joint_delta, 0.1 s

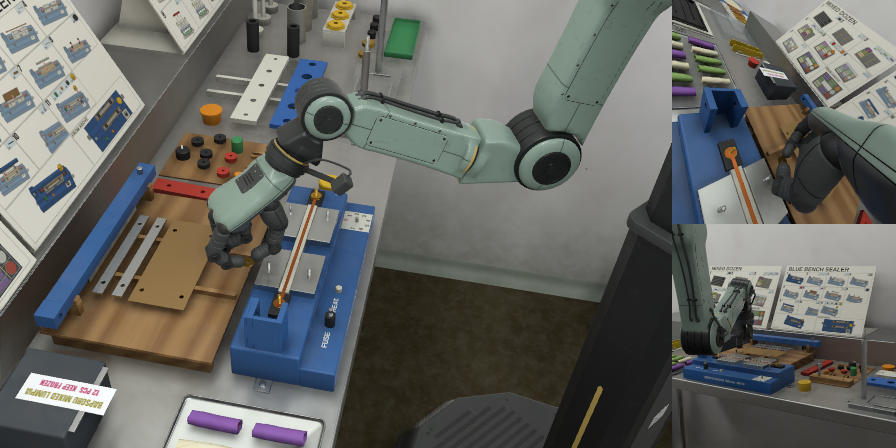R joints -59 6 105 9 -75 -15, 309 479 90, 1 0 -100, 27 96 0, 2, tips 22 41 129, 24 71 131, 8 53 78, -13 50 69. Torso joints 798. Base. Camera -379 912 855, 57 -50 -65, -63 -77 4

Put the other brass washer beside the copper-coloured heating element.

R443474537469494556498t501504498i501497498m500499501r500500500 B500500500
